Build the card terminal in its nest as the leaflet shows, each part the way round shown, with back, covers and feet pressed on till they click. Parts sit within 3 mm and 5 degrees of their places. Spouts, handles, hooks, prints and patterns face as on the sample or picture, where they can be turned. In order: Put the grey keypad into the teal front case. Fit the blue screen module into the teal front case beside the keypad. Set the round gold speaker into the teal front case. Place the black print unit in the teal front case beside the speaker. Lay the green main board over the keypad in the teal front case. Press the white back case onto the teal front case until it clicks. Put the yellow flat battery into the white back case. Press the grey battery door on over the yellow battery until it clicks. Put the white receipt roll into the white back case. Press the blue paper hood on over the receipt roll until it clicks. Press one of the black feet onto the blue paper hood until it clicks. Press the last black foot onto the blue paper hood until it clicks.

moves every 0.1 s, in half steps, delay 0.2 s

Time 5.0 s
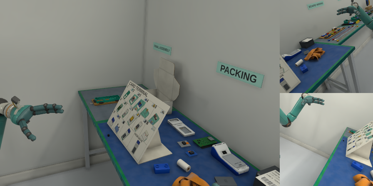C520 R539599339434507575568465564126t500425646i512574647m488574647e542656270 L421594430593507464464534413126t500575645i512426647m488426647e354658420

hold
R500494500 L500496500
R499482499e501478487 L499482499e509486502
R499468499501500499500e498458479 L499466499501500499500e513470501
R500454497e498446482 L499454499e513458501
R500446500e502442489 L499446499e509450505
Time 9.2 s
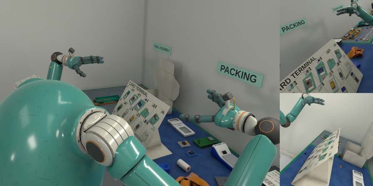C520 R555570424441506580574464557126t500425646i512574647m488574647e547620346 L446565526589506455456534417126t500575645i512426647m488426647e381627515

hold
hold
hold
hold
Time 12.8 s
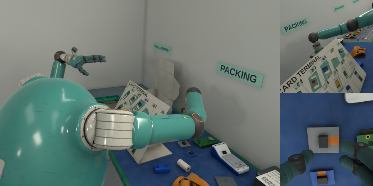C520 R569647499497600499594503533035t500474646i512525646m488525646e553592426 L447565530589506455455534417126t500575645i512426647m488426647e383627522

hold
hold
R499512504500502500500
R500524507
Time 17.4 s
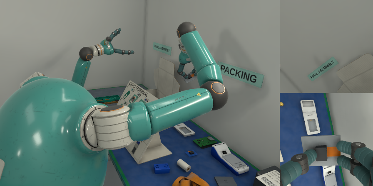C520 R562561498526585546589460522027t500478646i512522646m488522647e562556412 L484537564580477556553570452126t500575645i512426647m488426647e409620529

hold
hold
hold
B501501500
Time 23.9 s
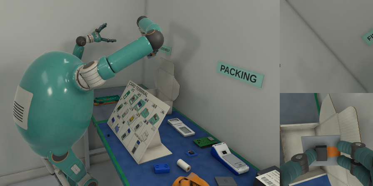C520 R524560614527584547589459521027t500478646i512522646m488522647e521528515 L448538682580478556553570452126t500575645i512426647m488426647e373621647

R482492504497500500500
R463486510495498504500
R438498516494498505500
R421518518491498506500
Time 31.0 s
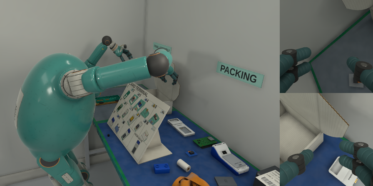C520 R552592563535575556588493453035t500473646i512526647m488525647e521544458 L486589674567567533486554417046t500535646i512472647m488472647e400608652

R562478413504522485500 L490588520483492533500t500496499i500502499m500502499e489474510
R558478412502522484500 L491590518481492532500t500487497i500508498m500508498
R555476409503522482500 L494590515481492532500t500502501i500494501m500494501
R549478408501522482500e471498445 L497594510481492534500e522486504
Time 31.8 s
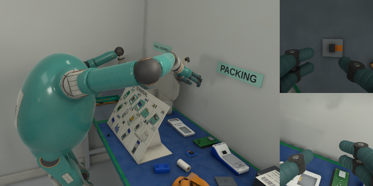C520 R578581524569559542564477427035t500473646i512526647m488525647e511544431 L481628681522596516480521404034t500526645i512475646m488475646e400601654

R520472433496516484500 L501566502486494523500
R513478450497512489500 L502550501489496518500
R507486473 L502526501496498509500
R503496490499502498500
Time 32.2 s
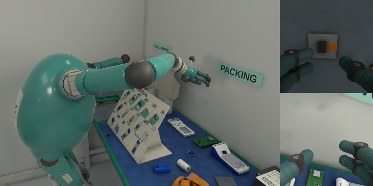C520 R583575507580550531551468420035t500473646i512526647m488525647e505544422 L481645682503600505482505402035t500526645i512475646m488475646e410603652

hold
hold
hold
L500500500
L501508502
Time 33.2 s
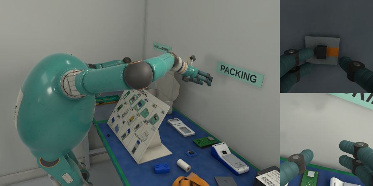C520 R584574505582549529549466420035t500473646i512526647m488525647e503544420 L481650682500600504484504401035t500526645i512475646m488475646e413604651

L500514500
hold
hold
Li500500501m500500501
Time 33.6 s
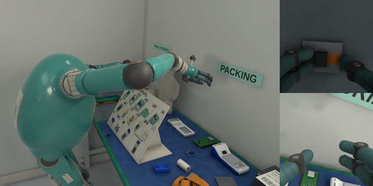C520 R584574505582549529549466420035t500473646i512526647m488525647e503544420 L482655683501600504484504401035t500526645i512475646m488475646e413606650

hold
Lt500495500i500504501m500504501
L500502500i500504500m500504500
Lt500495500i500505500m500505500
Lt500495500i500505500m500505500
Lt500495500i500505500m500505500
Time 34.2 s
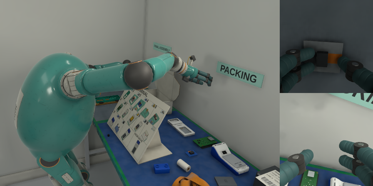C520 R584574505582549529549466420035t500473646i512526647m488525647e503544420 L482655683501600505484505401030t500523646i512477647m488477647e413606650

Lt500495500i500500499m500500499
R500500500 Lt500498499i500502499m500502499
Lt500496498i500504499m500504499
Li500505499m500505499
L500500500
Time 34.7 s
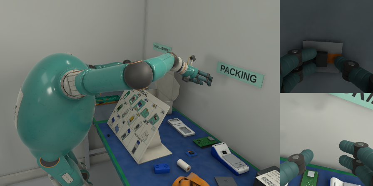C520 R584574504582549529549466420035t500473646i512526647m488525647e503544420 L482655683501600504484504401024t500519646i512479647m488479647e413606650

L500494500
L500486500
L500478500
L499472498500494500500e502496501
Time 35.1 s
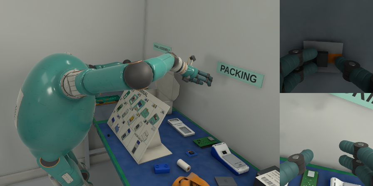C520 R584574505582549529549466420035t500473646i512526647m488525647e503545420 L482654683500600504484504401023t500520645i512480646m488480647e413606650

L497470497500484500500
L492470492500472500500
L486470484500466500500e478480513
L479474476500464500500e466472520
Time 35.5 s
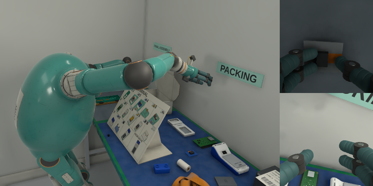C520 R584574505582549529549466420035t500473646i512526647m488525647e503544420 L481648682500600504492504400023t500520645i512480646m488480646e413604651

L474480472498462499500e460470518
L471486468498462499500e459470516
L471488468500462500500e459470514
L470494465498462501500e462476511
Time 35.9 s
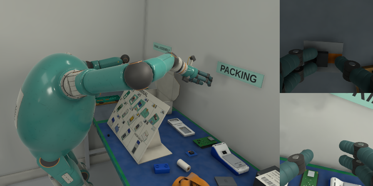C520 R584574505582549529549466420035t500473646i512526647m488525647e503545420 L477643677500600504519504402023t500520645i512480646m488480646e407600654

L469494467498462499500e464476509
L469494467500462500500e465478507
L469498467499462502500e468492502
L471498468498462499500
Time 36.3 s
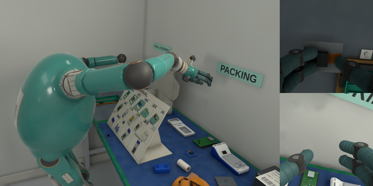C520 R584574505582549529549466420035t500473646i512526647m488525647e503544420 L470641670498600504546504411023t500520645i512480646m488480646e398594657

L471496468498460499500
L469498467500462500500
L471498470500462500500
L469500467500462500500e470476502
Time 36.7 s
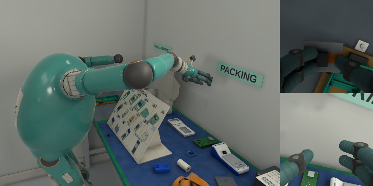C520 R584574505582549529549466420035t500473646i512526647m488525647e503544420 L464641662497600503569504428023t500520645i512480646m488480646e392592657

L469500467499462502500e474472504
L469498467499462502500e473480501
L471500468498462499500
L469500467498462499500
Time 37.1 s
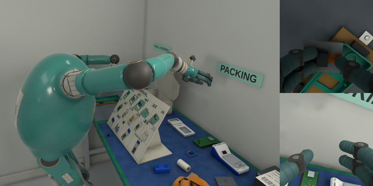C520 R584574505582549529549466420035t500473646i512526647m488525647e503544420 L457641655496600502587504451023t500520645i512480646m488480646e385588657

L469502467500462500500
L471502468500462500500
L469502467500460500500
L469502467498460501500
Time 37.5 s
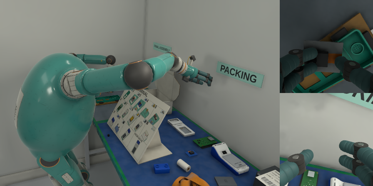C520 R584574505582549529549466420035t500473646i512526647m488525647e503544420 L451641648497600502597504477023t500520645i512480646m488480646e379586657

L471502468498462501500
L471504468500462500500
L469506467500462500500
L471510470500464500500
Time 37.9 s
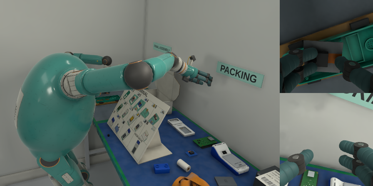C520 R584574505582549529549466420035t500473646i512526647m488525647e503544420 L444641641496600500600504506023t500520645i512480646m488480646e374584656

L474514472499466502500
L481516478499470502500
L489518487500476500500
L493516494500484500500
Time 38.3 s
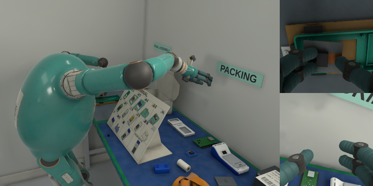C520 R584574505582549529549466420035t500473646i512526647m488525647e503544420 L438644634496600499595504532023t500520645i512480646m488480646e369583655

hold
hold
hold
L501506498
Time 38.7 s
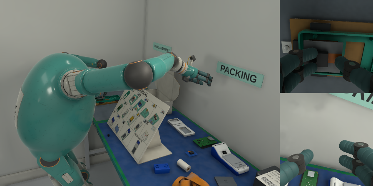C520 R584574505582549529549466420035t500473646i512526647m488525647e503544420 L437646633496600498591504541023t500520645i512480646m488480646e367584654

L499514496501500498500
L499518496
L499518498
L500514500
L500512500
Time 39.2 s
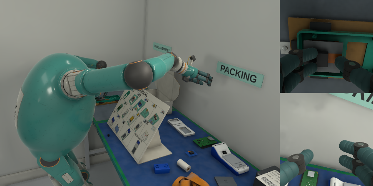C520 R584574505582549529549466420035t500473646i512526647m488525647e503544420 L437649633497600499591504541023t500520645i512480646m488480646e367586654

L500510500
L500508500
L500504500
hold
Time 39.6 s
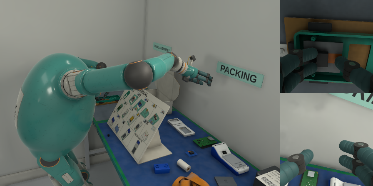C520 R584574505582549529549466420035t500473646i512526647m488525647e503544420 L437652633497600499591503541023t500520645i512480646m488480646e367588653

hold
Lt500498500i500502500m500502500
Lt500499500i500501500m500501500
Lt500501500i500498500m500498500
Lt500503500i500497500m500497500
Lt500504500i500495500m500495500
Lt500504500i500497500m500497500
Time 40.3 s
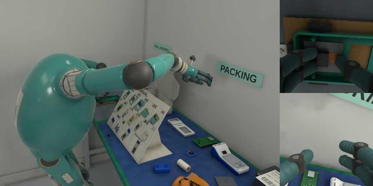C520 R584574505582549529549466420035t500473646i512526647m488525647e503544420 L437652633497600499591503541024t500521646i512479647m488480647e367588653

Lm500498500
hold
L500498500
L500492500
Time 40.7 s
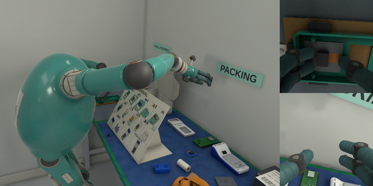C520 R584574505582549529549466420035t500473646i512526647m488525647e503544420 L437652633497600499591503541033t500525646i512476647m488476647e367588653

L500482500
L500470500
L500472500
hold
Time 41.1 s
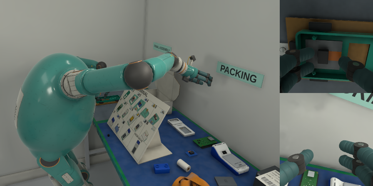C520 R584574505582549529549466420035t500473646i512526647m488525647e503544420 L437649633497600499591503541033t500525646i512476647m488475647e367587654

hold
L500500500
hold
Rt500498501i500502501m500503501
Rt500486504i500514503m500514503
Rt500471504i500529503m500531503
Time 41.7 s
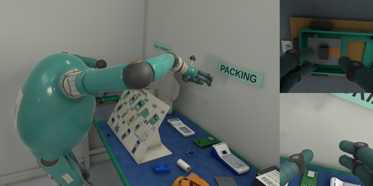C520 R584574505582549529549466420035t500473646i512526647m488525647e503544420 L437647633497600499591503541033t500525646i512476647m488475647e367584654

Rt500460500i500541500m500540500
Rt500465496i500532497m500535496
Ri500521496
Rt500490497
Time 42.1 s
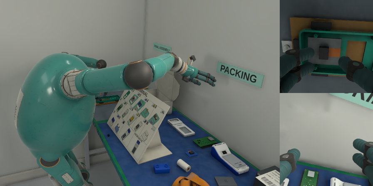C520 R584574505582549529549466420090t500446650i512553651m488553651e503544420 L437647633497600499591503541033t500525646i512476647m488475647e367584654

hold
Rt500499499
R501496498499496502500t500509500i500492500m500492500 L508496508501498496500
R499488496499490504500t500512500i500489500m500488500 L523490521504496491500
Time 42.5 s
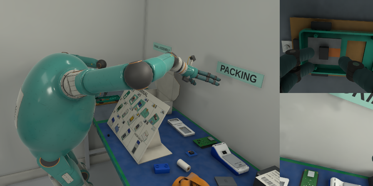C520 R584574505582549529549466420126t500424646i512573647m488573647e503544420 L437647633497600499591503541033t500525646i512476647m488475647e367584654

R497488489498482508500t500512500i500490499m500489500 L540482537510494486500
R493500480496474509500t500509499i500491499m500489499 L553472549513492481500
R490514475495468511500t500507500i500490500m500489500 L561464560514490477500
R491524471493466513500t500506500i500489500m500489500 L566456565517490474500
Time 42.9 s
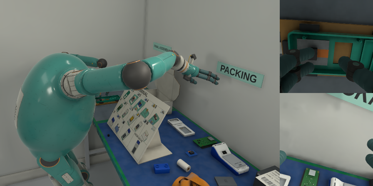C520 R584572504578552535556467424109t500436646i512563647m488562647e501544418 L442644637503600502590496543033t500525646i512476647m488475647e367584654

R493530473493464511500t500506500i500488500m500488500 L563452566517490474500
R494532476491464510500t500506500i500489498m500488496 L563446568517490474500
R494534478491464510500t500507500i500489493m500488491 L558440569517490474500
R493532480489464510500t500508500i500488487m500487485 L554438568517490474500
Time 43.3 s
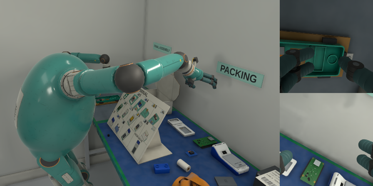C520 R581577498563559550575469442088t500444646i512550647m488549647e496545413 L456635651520597514584475548033t500526646i512476647m488475647e370583655

R493534481489462510500t500509497i500488486m500489488 L550434567517490474500e512500503
R492534483489462510500t500509494i500489491m500490493 L547430566515490473500
R492534483488462507500t500509490i500489496m500490498 L543426565515490473500
R494532484488462505500t500513486i500490498m500489499 L539420564517490474500
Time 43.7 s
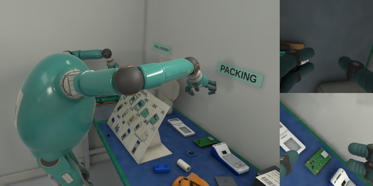C520 R580584494544567559590472466062t500454645i512534635m488532633e496547412 L468621666537588528573453549033t500526646i512476647m488475647e373582656

R494534484488462505500t500511489i500494499m500494499 L533420563517490474500
R494536482486464505500t500508494i500495500m500495500e525504523 L529418562517490474500
R494536484484464504500t500505498i500496500e524502525 L524418558517490475500
R495534486485462502500t500505500m500498500 L519420553514490477500
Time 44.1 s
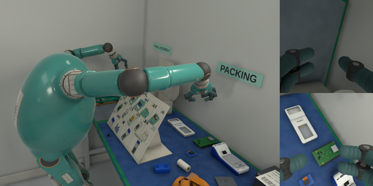C520 R578591490523574563596474494036t500469631i512522630m488521631e500549415 L477604680551576541559435548033t500526646i512476647m488475647e375580657

R495536486487464503500t500506500 L513432545511492480500
R495536486487464503500t500504500m500499500 L509444536510494484500
R495536486485464500500t500507498i500496498m500495498 L504462524509496490500
R497536489486464498500t500501500i500499500m500499500 L501484511
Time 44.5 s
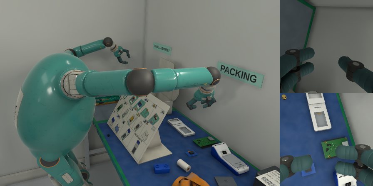C520 R576599487505581559595477523026t500475629i512519630m488518631e506551421 L481587692559562552544421544033t500526646i512476647m488475647e377578657

R497536489486464498500t500505498i500495498m500496498
R496536491486464496500t500501501i500501501m500502501
R496538491486464496500i500502501
R496538491486464496500m500503501
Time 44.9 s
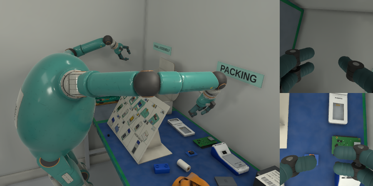C520 R575607484490586550584481550019t500480628i512516630m488516630e511554427 L482582695561557555539418541033t500526646i512476647m488475647e377578657

R496538493487464494500e516508525
R496538493487464493500e515506523 L500500500
R497538495487464493500e513508522
R498538493487464493500e511510520
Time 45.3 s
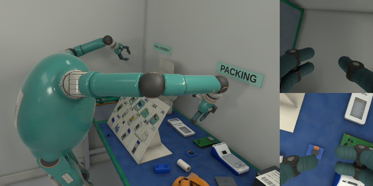C520 R574616482482591537567484572020t500481629i512518630m488518631e515556433 L482582695561557555539418541033t500526646i512476647m488475647e377578657

R497538495489464493500e510510517
R497538495490464491500
R497540497490464489500
R499538498490464489500
